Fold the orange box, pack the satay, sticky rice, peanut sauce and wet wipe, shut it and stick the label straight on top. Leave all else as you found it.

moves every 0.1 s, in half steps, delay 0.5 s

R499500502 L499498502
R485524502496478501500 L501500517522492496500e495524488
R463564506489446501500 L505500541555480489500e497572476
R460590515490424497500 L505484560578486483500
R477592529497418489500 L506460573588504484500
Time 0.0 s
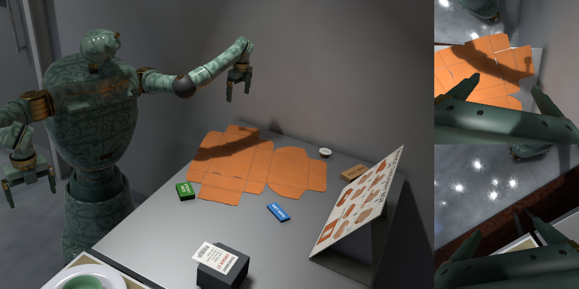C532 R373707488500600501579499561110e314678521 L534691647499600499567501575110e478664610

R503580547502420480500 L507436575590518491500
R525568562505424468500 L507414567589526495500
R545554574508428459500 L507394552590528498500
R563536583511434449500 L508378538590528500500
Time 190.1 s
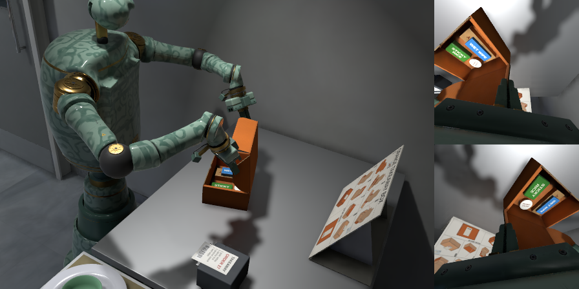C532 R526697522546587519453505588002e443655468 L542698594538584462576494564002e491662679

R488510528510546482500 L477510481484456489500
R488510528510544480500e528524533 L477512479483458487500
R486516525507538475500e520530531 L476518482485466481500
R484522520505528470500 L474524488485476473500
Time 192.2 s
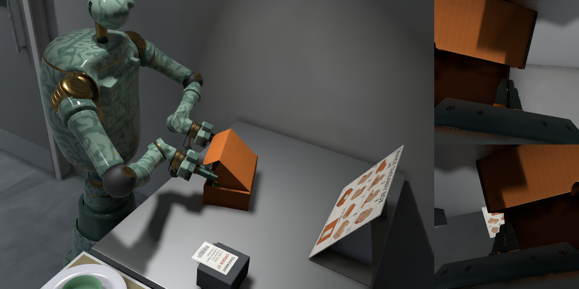C532 R512714534592532480522498597002e441678477 L525714588594528482518502598002e484685668

hold
R496496501
R461486505
R430474504497496503500
R438468471486482512500e461450441
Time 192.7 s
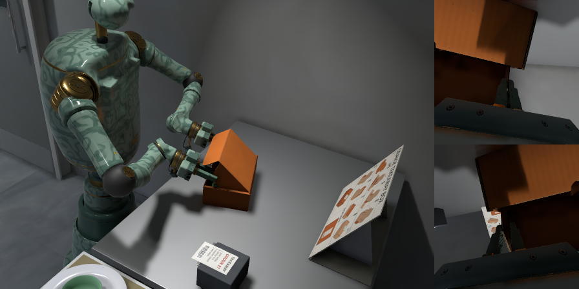C532 R513714534592532480522498597016e441678478 L525714588594528482519502598002e484685668

R465468435475466522500e450388410
R487468431471462527500
R494468448473462527500
R501468469473462527500
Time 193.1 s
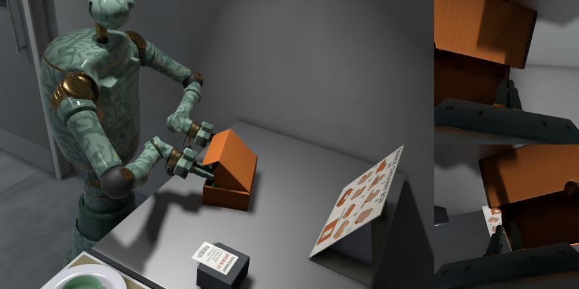C532 R503711534592534482519501598016e437680476 L525714588594529482519502598002e484685668

R506468481473460527500
R512466489470458531500
R515462492468454532500e497422497
R516460496466452532500
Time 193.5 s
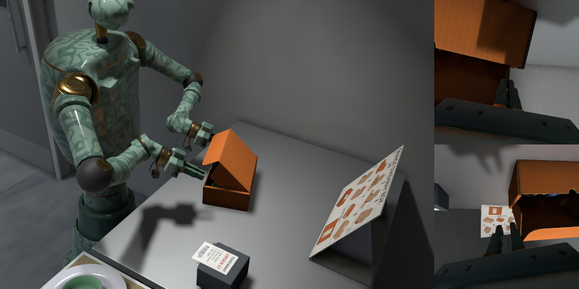C532 R500705522588547497494519598016e426657460 L525714588594529482519502598002e484685668

R516462503466452532500
R515466519465452533500
R515474540468454532540
R514490571471460529540
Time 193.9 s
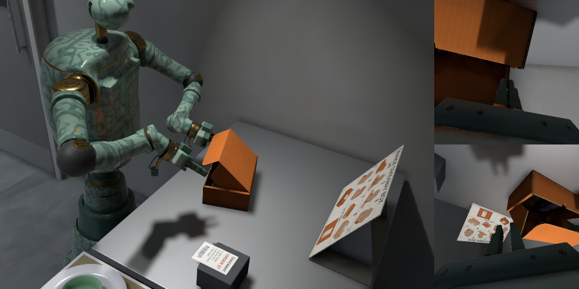C532 R503696519572568512454535581016e421641456 L525714588594529482519501598002e484685668

R513504598476466524540
R513512612479470521540
R513514610482474518540
R511520589485478514520e574488589
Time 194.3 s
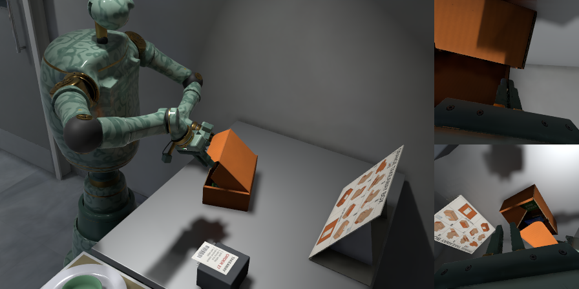C532 R506690523553583515425538554017e431626462 L525714588594529482519501598002e484685668

R508528563489484509500e552498570
R508536536494490505500
R508542517497496503500
R505540506
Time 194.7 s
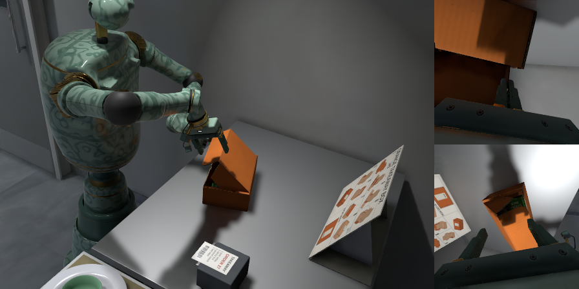C532 R509692548534594510409530527106e452618481 L525714588594529482519501598002e484685668

R502534501
R502518499
hold
hold
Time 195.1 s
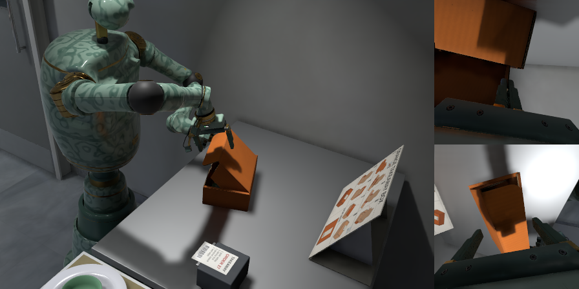C532 R511701555529595507406527520106e461620492 L525714588594529482519501598002e484685668

hold
R504504499503500511500
R509510497506500523500
R512512495506500529500
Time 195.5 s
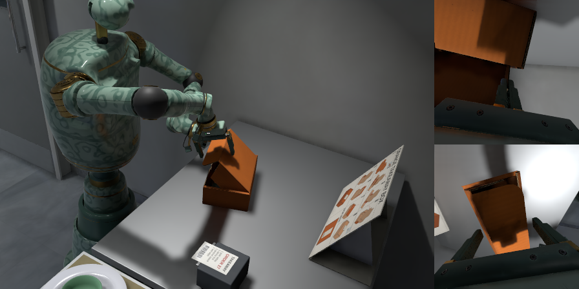C532 R512704554529595508406528520106e462623492 L525714588594529482519501598002e484685668

R510510495505500526500 L500500500499500502514
R505504497504500516500
hold
hold
L491496502
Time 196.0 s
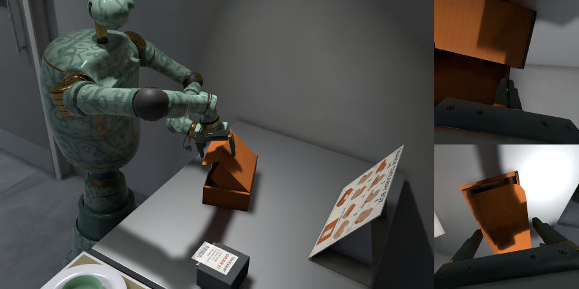C532 R513705554519598510404517520106e464626493 L525714588594529482519501598002e484685668

L457486510
R500502500500500500496 L429476527e474522524
R504508499499500498500 L449472566e477494562
R511518499498500493488 L489474595e483462591
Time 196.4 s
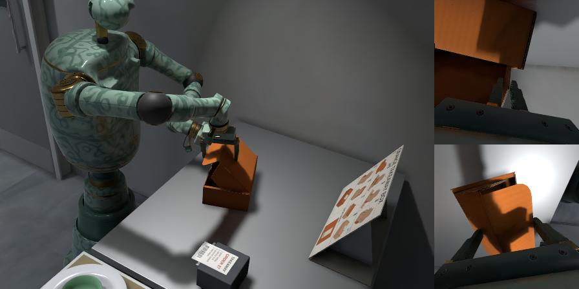C532 R514706554509599512402507521106e465628494 L525714588594529482519502598016e484685668

R515526498497500491500 L507484569e490464568
R511534497498500491490 L507494527
R509536498499500489500
R503536497498500487500
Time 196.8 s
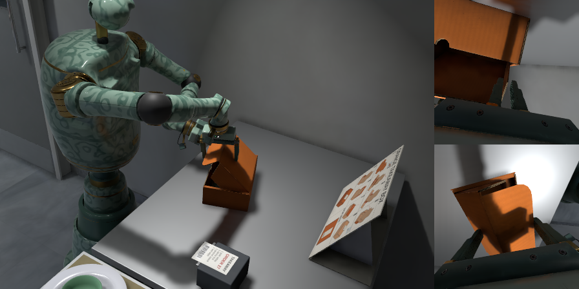C532 R515707553511599512402508521104e465628495 L515710595594530481519502598016e480686675

R498528499496500480500
R496520501496500478500 L500500500
R495512503498500487500
hold
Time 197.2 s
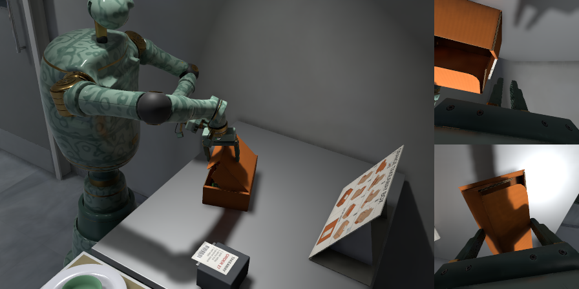C532 R518711553523597509404521520091e465630494 L516708604594529481519502598016e479682684

hold
hold
R499506502503500505500
R502512501503500509500
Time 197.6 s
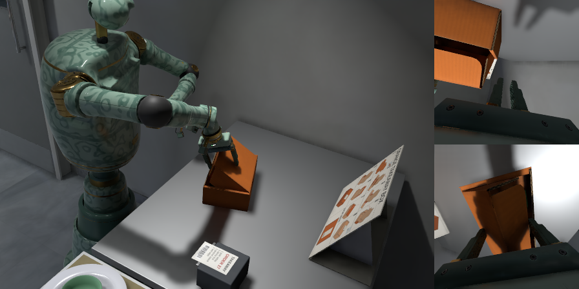C532 R518715553537593506408535519090e465631494 L516708604594529481519502598016e479682684

R500518500503500518500
R498518499505500525500
R494512500507500527500
R491512502507500527507
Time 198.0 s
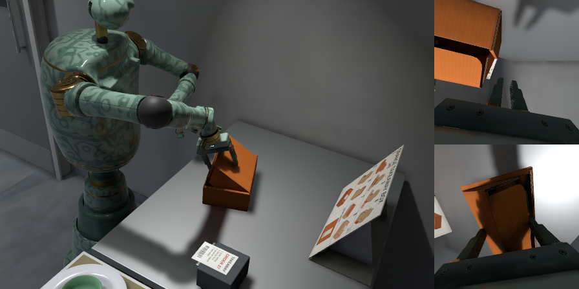C532 R518716553535593507408534520091e465631494 L516708604594529481519502598016e479682684

R489514501506500529500
R487514502505500531513
R485512502506500529500
R487514502507500527505
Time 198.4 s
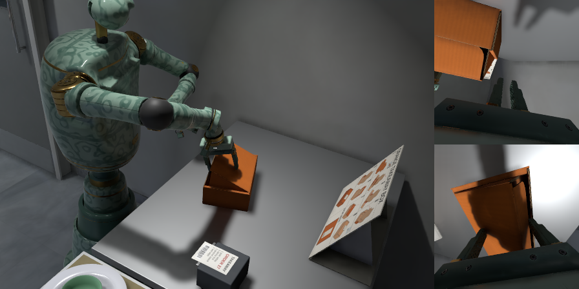C532 R518718553520597510404518520090e466633495 L516708604594529481519502598016e479682684

R489514501507500527500
R491514502505500525500
hold
hold
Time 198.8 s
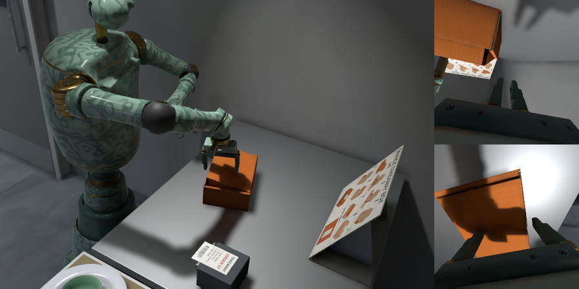C532 R515720554501599514402498521110e468637497 L516708604594529481519502598016e479682684

hold
R494482500500500506500e499484502
R493454496e495468494
R498438472497502495500e485456473
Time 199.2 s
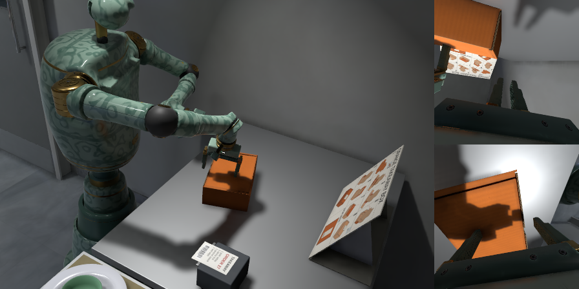C532 R515721554490598516403487521110e469641500 L516708604594529481519502598016e479682684

R496448443492504483460e471452450
R496480415488506471460e459460434
R496514401485508466460
R496528393483508466460
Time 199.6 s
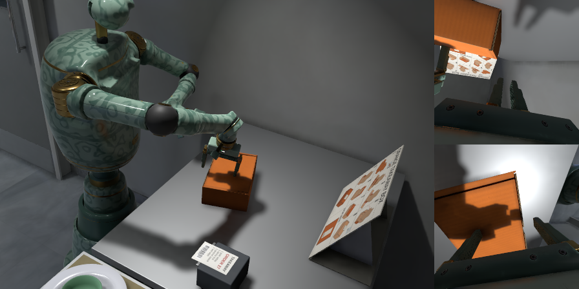C532 R514715553489598516403486521110e469638500 L516708604594529481519502598016e479682684

R498526393481508465500
R496526394482508463500
R493526396484508464500e438534434
R492524393482510463500e430546433
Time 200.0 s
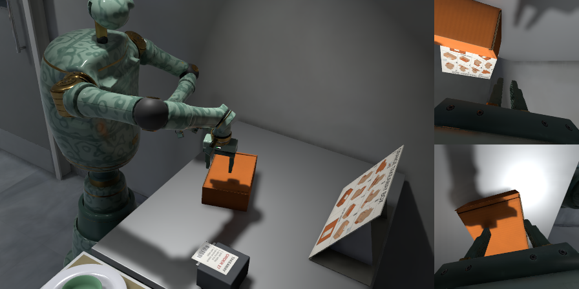C532 R513713534511599506404509526046e460630487 L516708604594529481519502598016e479682684

R493520391480510461500e428544441
R486510394480508456500e418546445
R477498393478510454500e405554447
R469480395476512449500
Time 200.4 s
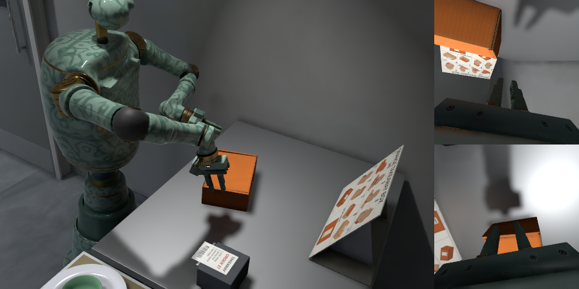C532 R513719512536593493412537529030e448633472 L516708604594529481519502598016e479682684

R460462403474512446500
R451448412473512444500
R447440420473514444500
R444434423473514444500
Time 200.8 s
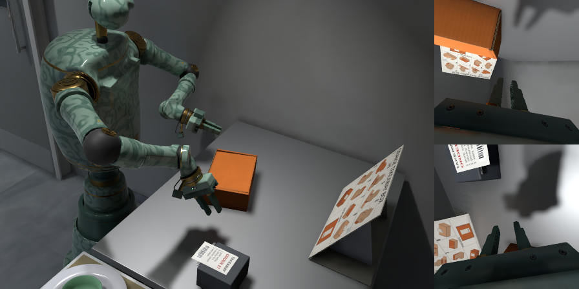C532 R509721488562574476431567527030e430643460 L516708604594529481519502598016e479682684

R448436430474512448500
R467458457483506466500
R490484485
hold
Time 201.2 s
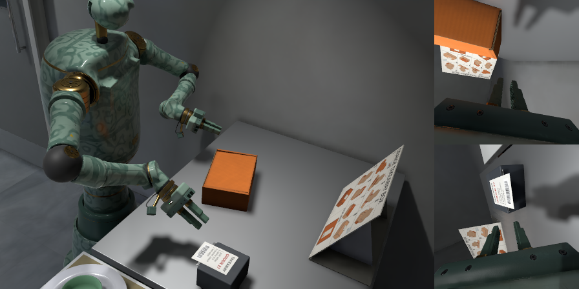C532 R499712472580544460461590519030e408649454 L516708604594529481519502598016e479682684

hold
hold
R498500499
R499516502
